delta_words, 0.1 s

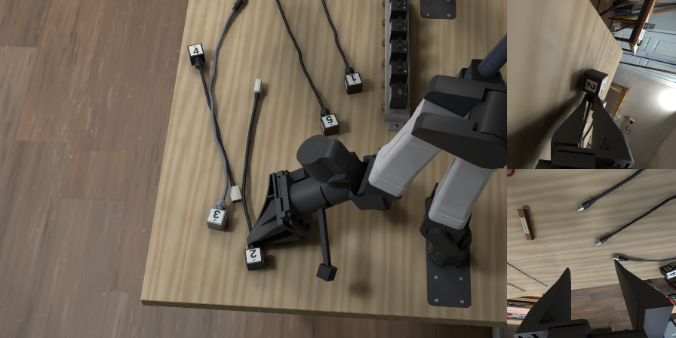R -27 1162 1224, 1 100 0, -7 0 -100, 75. L -53 1261 620, -85 52 -6, -52 -85 -5, 15. Camera 1281, -4 86 52, 100 5 0

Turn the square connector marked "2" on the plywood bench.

R right 0 L tipaway 0 close 10
